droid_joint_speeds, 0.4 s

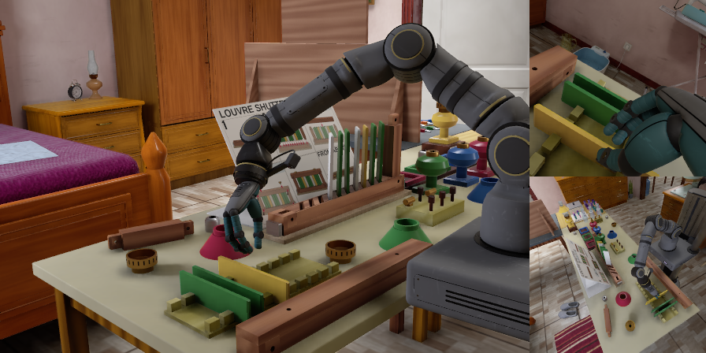R joints 4 48 34 84 20 54 -69, 435 267 89, -35 1 -94, 9 100 -2, 13, tips 12 26 104, 20 52 105, 5 52 105. Torso joints 518. Base. Camera -262 1007 479, 64 -72 -25, -75 -66 -3

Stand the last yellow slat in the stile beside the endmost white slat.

[-0.04, 0.11, -0.01, -0.04, -0.01, -0.01, -0.02, 0.83, 0.000, 0.000, 0.000, 0.000, 0.000, 0.000, 0.000, 0.000, 0.000, 0.000, 0.000, 0.000, 0.000]
